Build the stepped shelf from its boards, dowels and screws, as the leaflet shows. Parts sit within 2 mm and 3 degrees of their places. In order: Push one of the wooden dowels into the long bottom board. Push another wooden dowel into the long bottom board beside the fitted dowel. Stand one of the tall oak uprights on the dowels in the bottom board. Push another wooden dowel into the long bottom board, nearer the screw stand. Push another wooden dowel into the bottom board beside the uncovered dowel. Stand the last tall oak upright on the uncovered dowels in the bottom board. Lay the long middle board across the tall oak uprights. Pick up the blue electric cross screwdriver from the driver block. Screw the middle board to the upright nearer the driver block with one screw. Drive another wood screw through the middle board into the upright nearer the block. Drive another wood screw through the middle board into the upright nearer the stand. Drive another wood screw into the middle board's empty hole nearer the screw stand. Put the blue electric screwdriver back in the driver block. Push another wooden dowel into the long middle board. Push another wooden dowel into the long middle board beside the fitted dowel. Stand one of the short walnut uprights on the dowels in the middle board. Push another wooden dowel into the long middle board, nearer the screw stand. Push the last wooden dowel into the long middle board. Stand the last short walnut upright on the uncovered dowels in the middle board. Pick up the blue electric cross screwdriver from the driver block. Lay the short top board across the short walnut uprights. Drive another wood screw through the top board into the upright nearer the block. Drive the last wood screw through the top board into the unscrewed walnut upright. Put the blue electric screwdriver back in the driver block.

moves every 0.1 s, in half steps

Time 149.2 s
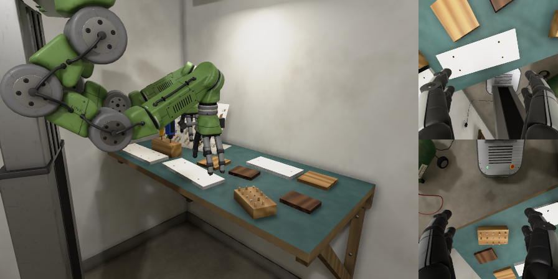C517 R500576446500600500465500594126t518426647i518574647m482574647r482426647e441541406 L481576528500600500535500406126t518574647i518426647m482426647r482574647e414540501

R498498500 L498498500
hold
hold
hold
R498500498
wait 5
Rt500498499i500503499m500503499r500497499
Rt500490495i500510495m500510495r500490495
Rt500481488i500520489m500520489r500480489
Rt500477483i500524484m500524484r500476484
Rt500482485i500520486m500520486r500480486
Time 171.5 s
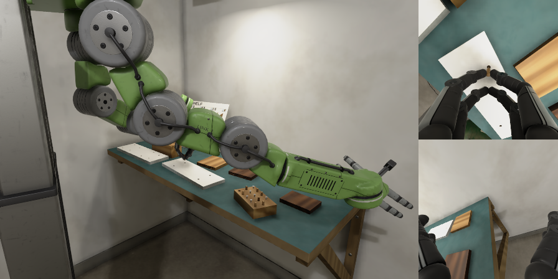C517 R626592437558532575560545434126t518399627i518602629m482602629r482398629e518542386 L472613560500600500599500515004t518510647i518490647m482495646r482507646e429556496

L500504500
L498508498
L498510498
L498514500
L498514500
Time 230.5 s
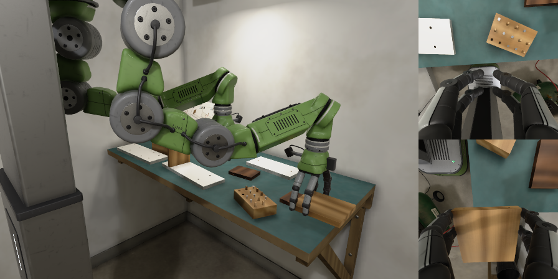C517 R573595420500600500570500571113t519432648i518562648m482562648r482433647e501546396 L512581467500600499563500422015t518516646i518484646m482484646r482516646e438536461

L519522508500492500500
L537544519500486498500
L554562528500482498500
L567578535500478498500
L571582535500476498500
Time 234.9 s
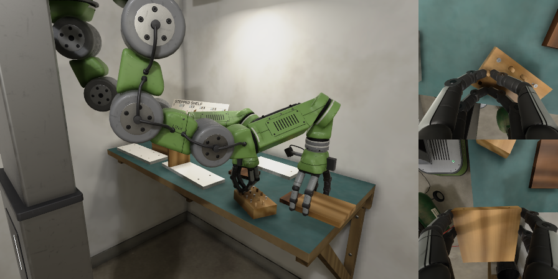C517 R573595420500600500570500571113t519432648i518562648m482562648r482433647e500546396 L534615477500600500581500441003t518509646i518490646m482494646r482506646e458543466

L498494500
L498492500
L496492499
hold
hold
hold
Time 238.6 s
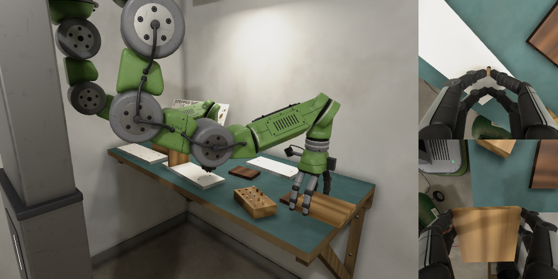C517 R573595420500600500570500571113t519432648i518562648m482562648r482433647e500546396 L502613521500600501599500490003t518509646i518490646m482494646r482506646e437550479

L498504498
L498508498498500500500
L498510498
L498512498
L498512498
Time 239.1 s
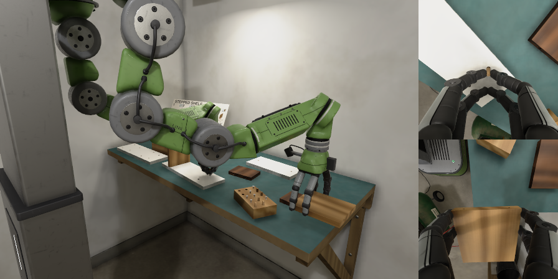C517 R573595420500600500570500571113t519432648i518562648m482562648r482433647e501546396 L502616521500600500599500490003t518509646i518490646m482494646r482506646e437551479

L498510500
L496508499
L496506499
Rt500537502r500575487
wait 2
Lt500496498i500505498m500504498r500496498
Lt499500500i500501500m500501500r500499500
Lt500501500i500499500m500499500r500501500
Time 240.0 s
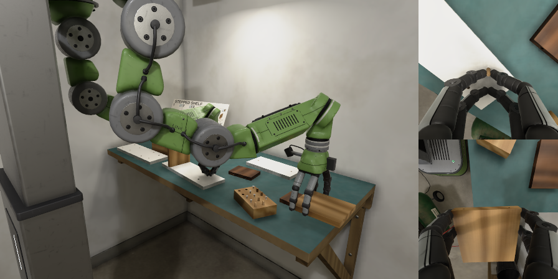C517 R573595420500600500570500571113t519432648i518562648m482562648r482433647e501546396 L502617521500600500599500490004t518510646i518490646m482494646r482506646e437551479

Lt500502500i500498500m500498500r500502500
Lt500502500i500498500m500498500r500502500
Lt500503500i500497500m500497500r500503500
Li500498500
Lm500496500r500504500
Li500499500m500496500r500504500
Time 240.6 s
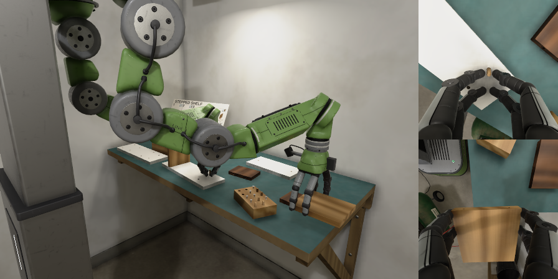C517 R573595420500600500570500571113t519432648i518562648m482562648r482433647e500546396 L502617520500600500599500490012t518514647i518486646m482489646r482511646e437551479

hold
Lm500498501r500503501
L498496500
L498492500
L498488500
L498484500t500495500i500505500m500505500r500495500
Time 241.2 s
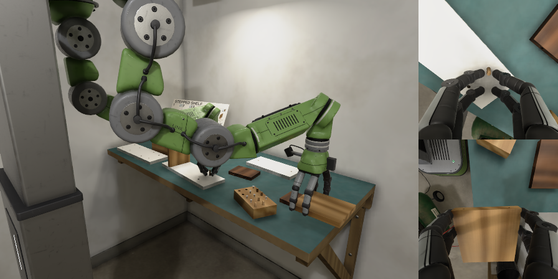C517 R573595420500600500570500571113t519432648i518562648m482562648r482433647e500546396 L502616521500600500599500490012t518514647i518486646m482486647r482514647e437551479

L498480500
L498482500t500495500i500505500m500506500r500494500
L498490500t500495500i500505500m500506500r500494500
L498494500t500495500i500505500m500506500r500494500
Lt500498500i500503500m500502500r500498500
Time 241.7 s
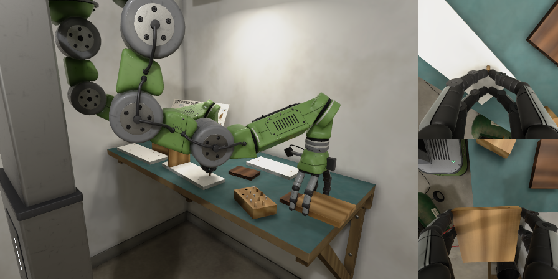C517 R573595420500600500570500571113t519432648i518562648m482562648r482433647e501546396 L502613520500600500599500490000t518507647i518492647m482493647r482507647e437550479

L498500500t500496498i500506497m500507497r500493497
L498504500t500492496i500512495m500513494r500488494
L498506500r500488494
L496508499t500496499i500506498m500507497r500493497
L496510499i500505498
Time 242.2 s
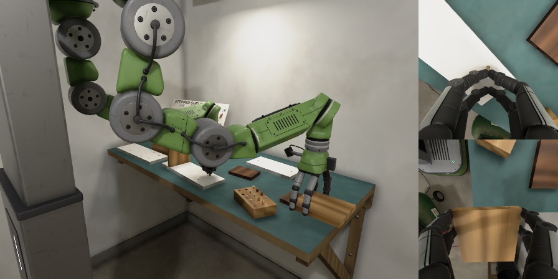C517 R573595420500600500570500571113t519432648i518562648m482562648r482433647e501546396 L502614521500600500599500490000t518506646i518494646m482495647r482506647e437550479

L494514499t500497499m500506498r500494498
L494518499t500494497i500508497m500509496r500490496
L494520497t500493497i500508497m500510496
L492522497
L492526497
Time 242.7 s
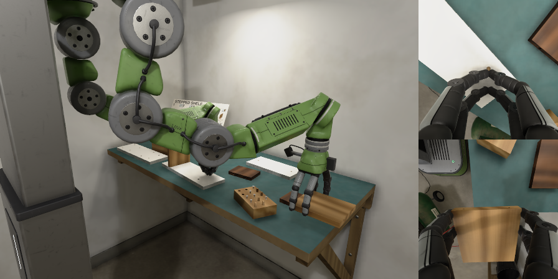C517 R573595419500600500570500571113t519432648i518562648m482562648r482433647e501545396 L502616521501600501599500490000t518506647i518495645m482494647r482506647e437551479

L492528497
L491528496
L491528496
L491530496
hold
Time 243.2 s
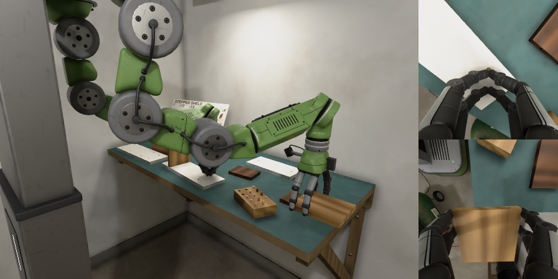C517 R573595419500600500570500571113t519432648i518562648m482562648r482433647e501545396 L502617521501600502599499490000t518506646i518494645m482494647r482506647e436552478

hold
L491524496
L492518497
L496510499
L498504500t500495498i500506499m500508497r500492497
L498500500t500499499i500502499m500503499r500497499
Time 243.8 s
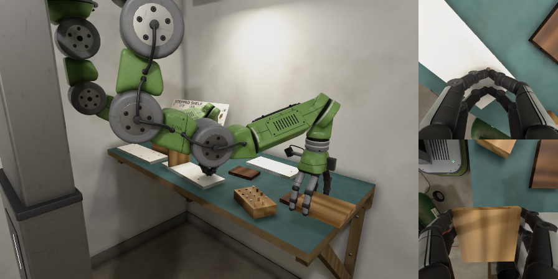C517 R573595420500600500570500571113t519432648i518562648m482562648r482433647e501546396 L502616521500600501599500490000t518506646i518494646m482494647r482506647e437551479

L498498500t500501500i500500499m500499500r500501500
L498496500t500502500i500499499m500499500r500501500
L498494500t500505500i500494500m500493499r500506499
L496490499t500509500i500490501m500491499r500509499
L499488496500502500500
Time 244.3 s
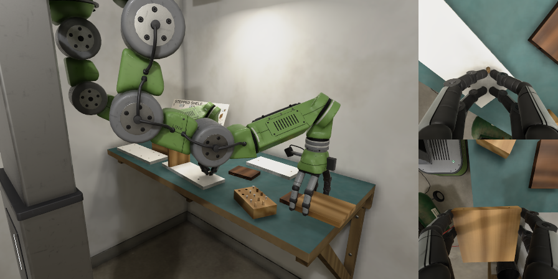C517 R573595420500600500570500571113t519432648i518562648m482562648r482433647e501546396 L502615521500600500599500490006t518511647i518489645m482489647r482511647e437551479

L505482487500510500500i500495501r500505500
L511478474500520500500
L519474453500534500500
L528474436500546500500
L535472421500556500500
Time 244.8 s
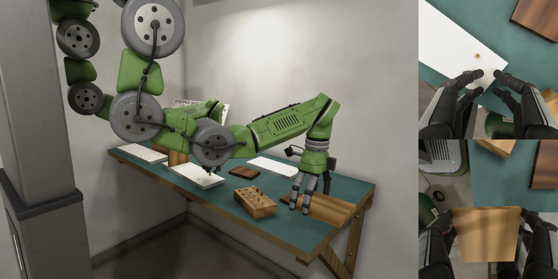C517 R573595420500600500570500571113t519432648i518562648m482562648r482433647e501545396 L507610511500600500594500467016t518516647i518484646m482484647r482516646e438549476

L538474415500560500500
L540476414498562500500
L540478414498562500500
L541480412498562500500
L539486412500562500500
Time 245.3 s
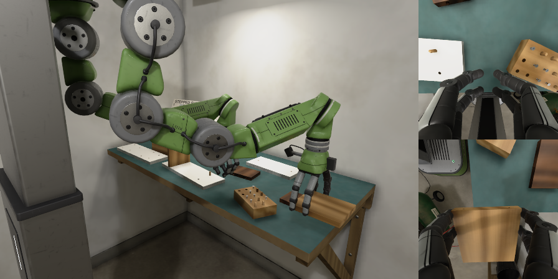C517 R573595420500600500570500571113t519432648i518562648m482562648r482433647e501545396 L518604489500600500562500421016t518516647i518484646m482484647r482516646e443545468

L538494414500564500500
L538500414498564500500
L540504414498562500500
L540504414498562498500
L538506417498560498500
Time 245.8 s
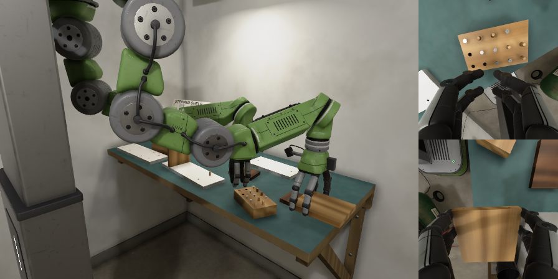C517 R573595420500600500570500571113t519432648i518562648m482562648r482433647e500546396 L529604466499600501508501400016t518516647i518484646m482484647r482516646e452541461

L533510423498554500500
L526512438498544500500
Rt500536502r500576487 L518514457498532498500
L508514477498518498500
L502512490
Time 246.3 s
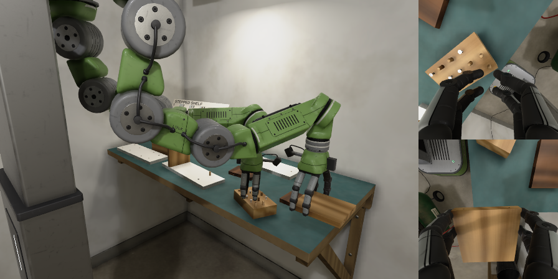C517 R573595420500600500570500571113t519432648i518562648m482562648r482433647e500546396 L536608451499600500473500404016t518516647i518484646m482484647r482516646e459539455

hold
hold
hold
hold
L498502502
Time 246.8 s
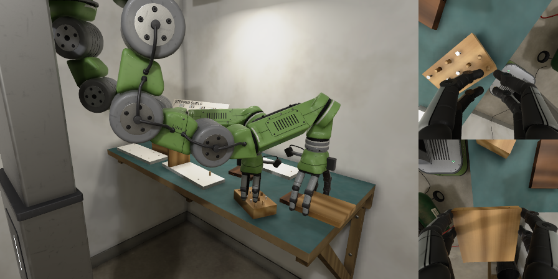C517 R573595420500600500570500571113t519432647i518562648m482562648r482433647e500546396 L536609451500600500473500404016t518516647i518484646m482484647r482516646e459539455

L498508502
L498514502
L496516501500500498500
L496518501
L496518499
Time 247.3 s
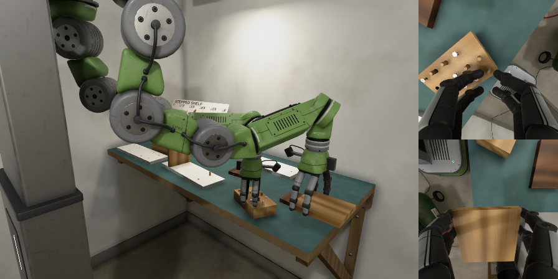C517 R573595420500600500570500571113t519432647i518562648m482562648r482433647e500546396 L536613451500600500473500404016t518516647i518484646m482484647r482516646e459540455

L498512500
L498506500
L496502499
hold
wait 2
Lt500495500i500504500m500505500r500495500
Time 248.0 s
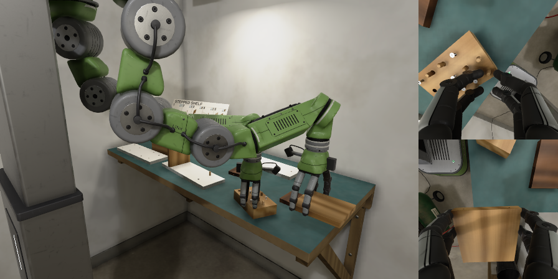C517 R573595420500600500570500571113t519432647i518562648m482562648r482433647e500546396 L536614451501600500473500404016t518516647i518484646m482484647r482516646e459541455

hold
Lt500495500i500504500m500505500r500495500
Lt500495500i500504500m500505500r500495500
Lt500495500i500504500m500505500r500495500
Lt500499500i500499500m500505500r500495500
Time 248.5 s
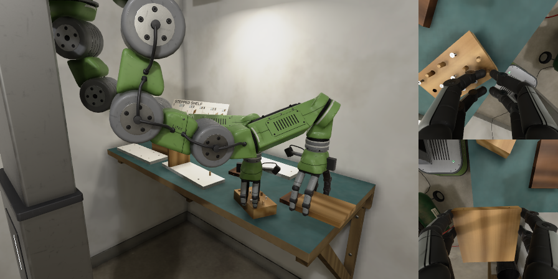C517 R573595420500600500570500571113t519432647i518562648m482562648r482433647e500546396 L536614451501600500473500404005t518510647i518488647m482491647r482509647e459541455

Lt500499500i500501500r500497500
L498500502t500495498i500507498m500505498r500496498
Lt500492496i500512495m500509495r500491495
hold
Lt500491497i500511496m500509496r500491496
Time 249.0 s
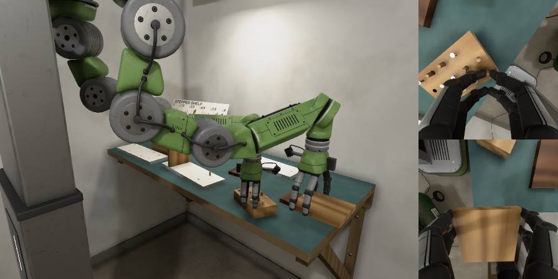C517 R573595420500600500570500571113t519432647i518562648m482562648r482433647e500546396 L536615451501600500473500404003t518509647i518490646m482494646r482506646e459541455

hold
L498496500
L498496500t500492496
L498494500
L496492499
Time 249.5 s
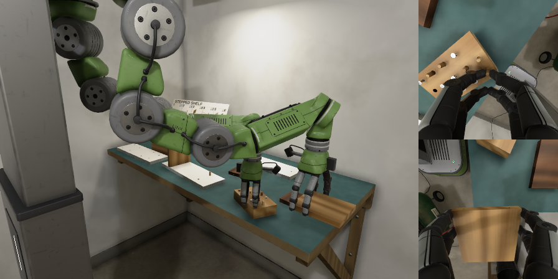C517 R573595420500600500570500571113t519432647i518562648m482562648r482433647e500546396 L536614451501600500473500404003t518508647i518489647m482494646r482506646e459541455

hold
hold
L498496502
hold
hold
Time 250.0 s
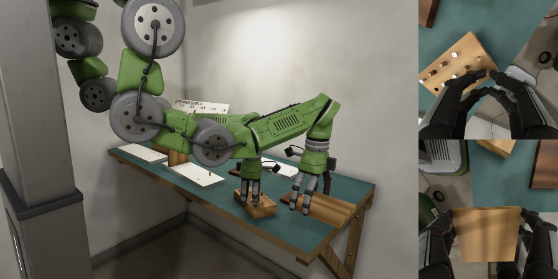C517 R573595420500600500570500571113t519432647i518562648m482562648r482433647e500546396 L536613451501600500473500404003t518508647i518489647m482494646r482506646e459541455

hold
hold
R496490499 L498494500
R496482499 L498488500
R498476500 L496478499
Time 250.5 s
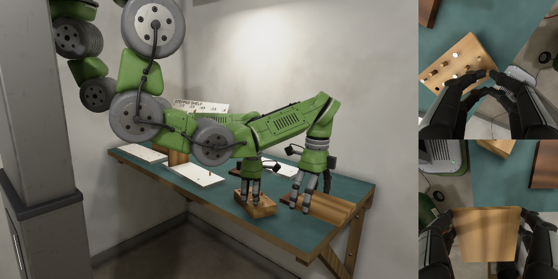C517 R573594420500600500570500571113t519432647i518562648m482562648r482433647e500545396 L536612451501600500473500404003t518508647i518489647m482494646r482506646e459540455

R498476500 L496472499
R496476499 L496464501
R496480499 L493462505502498500500
R498486502 L485466516502496500500
Rt500536503r500577487 L477474524500492500500
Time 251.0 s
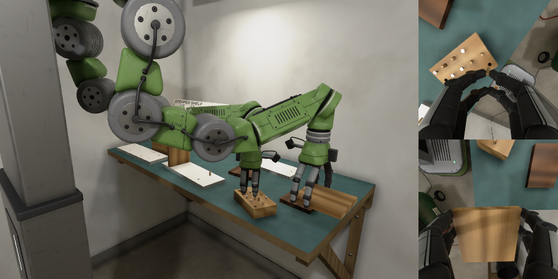C517 R573589420500600500570500571113t519432647i518562648m482562648r482433647e501542396 L535604453501600501474501403003t518508647i518489647m482494646r482506646e457539456

L469486535500488502500
Re502502500 L461496544500486502500e470504517
L456502551500484500500
R496496499 L454504552500482500500
L453506554500482500500
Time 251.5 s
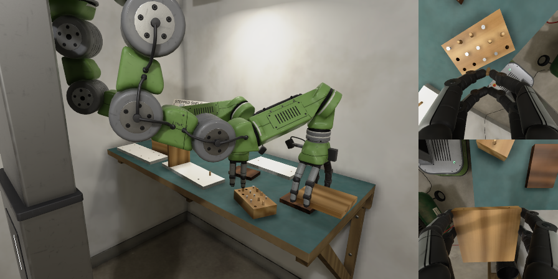C517 R573589420500600500570500571113t519432648i518562648m482562648r482433647e501543396 L525603464501600500487500401003t518508647i518489647m482494646r482506646e448541460

L453506554500482500500
L453508554502484502500
L455506555502484502500
L455506555500482500500t500493497i500512495
L453506554500482500500
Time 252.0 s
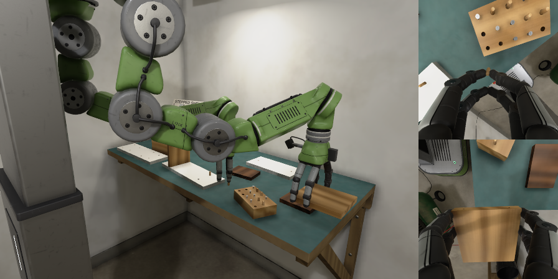C517 R573589420500600500570500571113t519432648i518562648m482562648r482433647e501543396 L514605479501600500503500400003t518508647i518489647m482494646r482506646e438545464

L451506554502482502500
L453504554502482502500
L454506552500482500500
L453506554500482500500
L453506554502482500500
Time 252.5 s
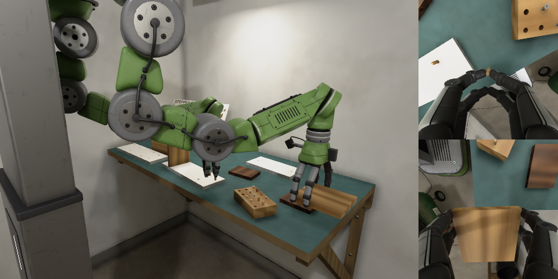C517 R573589420500600500570500571113t519432648i518562648m482562648r482433647e501543396 L502607493500600500520500402003t518508647i518489647m482494646r482506646e429547467

L453506554502484500500
L454506552500484500500
L456506553500482500500
L458508549502484500500
L461512544502486502500
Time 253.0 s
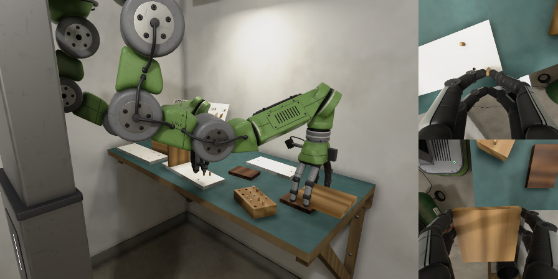C517 R573589420500600500570500571113t519432648i518562648m482562648r482433647e501543396 L491608507500600500534500406003t518508647i518489647m482494646r482506646e423549469

L469516535500488502500
L479514525500492500500
L487514514
L493510505502498500500
hold
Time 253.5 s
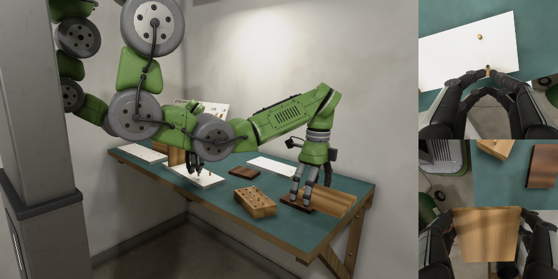C517 R573589420500600500570500571113t519432648i518562648m482562648r482433647e501543396 L486612513500600500540500409003t518508647i518489647m482494646r482506646e422550470

L498500500
hold
hold
L498502500
L498506500
L496508497502500500500
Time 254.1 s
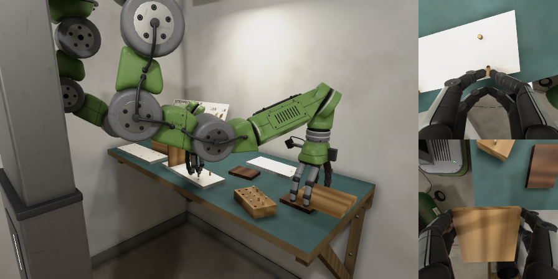C517 R573589420500600500570500571113t519432648i518562648m482562648r482433647e501543396 L486613513499600501541501409003t518508647i518489647m482494646r482506646e422550470

L496510497504500501500
L496514499504500501500
L498514500
L498512500
L498508500
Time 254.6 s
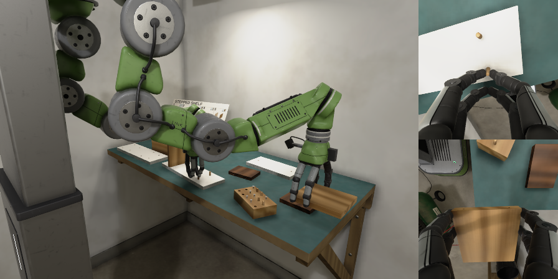C517 R573589420500600500570500571113t519432648i518562648m482562648r482433647e501543396 L486617513499600503541503409003t518508647i518489647m482494646r482506646e422551469

L496506499502500500500
L496506499
hold
hold
L498500500500500500500
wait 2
Rr500578486
L498498500
hold
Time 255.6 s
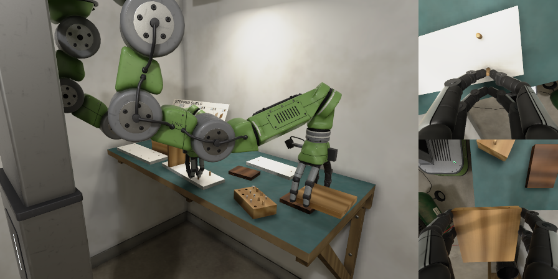C517 R573589420500600500570500571113t519432648i518562648m482562648r482433647e501543396 L486617513499600504540504409003t518508647i518489647m482494646r482506646e421552469

L498500500
hold
Lm500508496r500492496
Lm500507496r500493496
Li500513494
hold
Lt500493498
Lt500496498i500507497m500503498r500497498
L496502499t500499500i500501500m500498500r500502500
L496504499t500501499i500499500m500497500r500503500
Lt500502500i500498500m500496500r500504500
Lt500502500i500498500
Lt500503500i500497500m500497500r500503500
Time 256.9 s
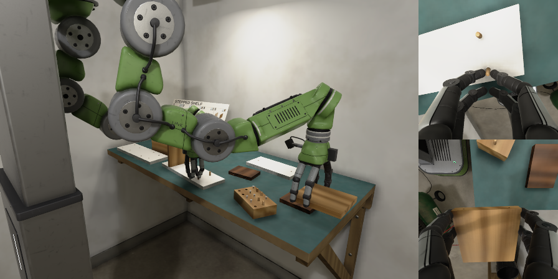C517 R573589420500600500570500571113t519432648i518562648m482562648r482433647e501543396 L486618513499600504540504409007t518511647i518487647m482490645r482510645e421552469

Lt500503500i500497500m500497500r500503500
Lt500503500i500499500m500496501r500503501
Lr500503501
hold
Lr500501501
L498496500498500500500
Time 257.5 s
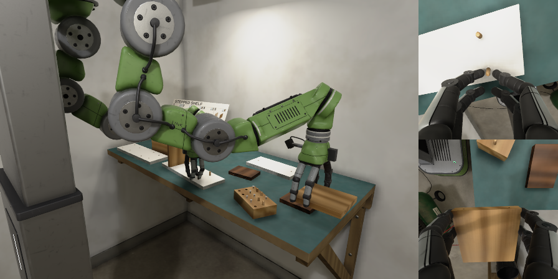C517 R573589420500600500570500571113t519432648i518562648m482562648r482433647e501543396 L486618513499600504540504409013t518514647i518485647m482486646r482514646e421552469

L498492500
L498486502498500500500
L498482502496500497500t500494500i500505500m500504501r500495500
L498482502
L498486500496500499500t500494500i500506500m500505500r500495500
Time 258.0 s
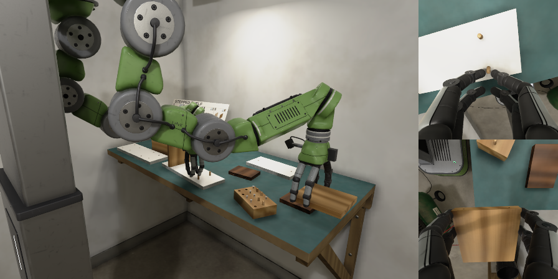C517 R573589420500600500570500571113t519432648i518562648m482562648r482433647e501543396 L486614513500600501541501409006t518510647i518488647m482488647r482511647e421551469

L498490500t500494500i500506500m500506500r500495500
Li500506500m500506500r500495500
L498500500t500498499i500502499m500502499r500498499
L498504500t500494497i500509496m500508497r500492497
L498506500i500508497m500506497r500493498
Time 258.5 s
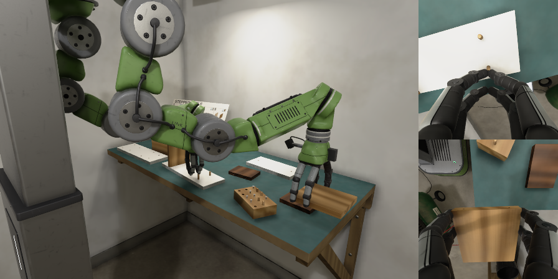C517 R573589420500600500570500571113t519432648i518562648m482562648r482433647e501543396 L486613513500600500540500409000t518506647i518493647m482493647r482507646e422550470

Rt500535503 L496508499t500495498r500494498
L496510499
L494514499t500493497i500510496m500509496r500491496
L494518497
L494522497
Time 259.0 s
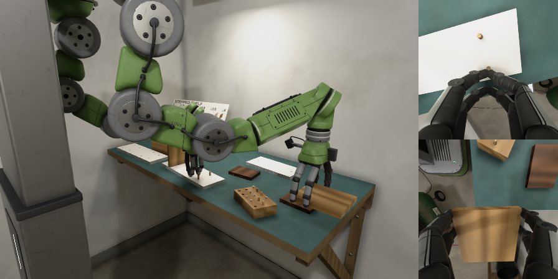C517 R573589419500600500570500571113t519432648i518562648m482562648r482433647e501543396 L486615513501600501540501409000t518504646i518494647m482494647r482506647e422551470

L492524497
L491526496
L491528496
L491528496
L489528496
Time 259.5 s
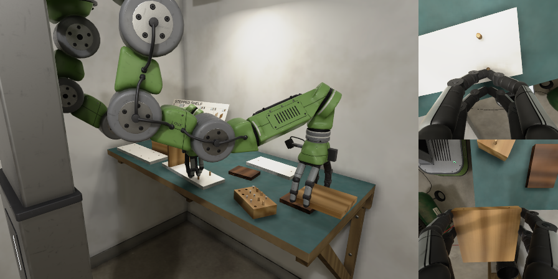C517 R573589419500600500570500571113t519432648i518562648m482562648r482433647e501543396 L486617513502600502540501409000t518503645i518493646m482494647r482506647e421552469

hold
hold
R491496515504500503500 L492524499
R480494529509500508500 L494518499
R464492550515502517500 L494512501
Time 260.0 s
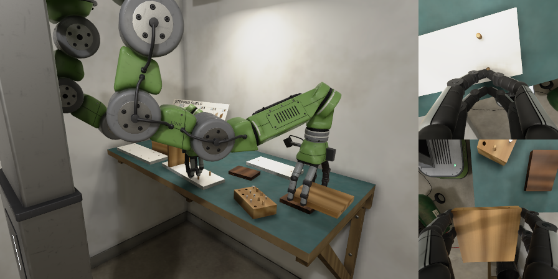C517 R571588422498600503570499571113t519432648i518562648m482562648r482433647e501542396 L486617513502600502541501409000t518503645i518493647m482494647r482506647e421552469

R448492570522502522500 L496504501
R435490586527502527500 L498500502t500499500i500506498m500505498r500496498
R428490592531504530500 L498498500t500507501i500498499m500496499r500504499
R425492596533504532500 L498496500t501512501i500492499m500491500r500510500
R425494596535504533500e497498508 L498496498m500491500
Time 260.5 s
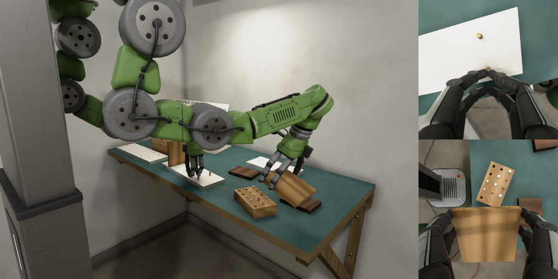C517 R554587445474593527573500569113t519432648i518562648m482562648r482433647e500536398 L486616513500600500540500409002t518509646i518491646m482491646r482509646e422551470

R425496598535502533500e494508509 L498490500t500507501
R425500596535504531500e492516509 L498484500t500496500i500503500m500503500r500497500
R425500596535504531500 L502468502500496500500i500504500
R423502596535504531500 L506448503500494500500t500494499r500495500
R425502598535504531500 L511422508500490500500t500495500i500504500m500505500r500495500
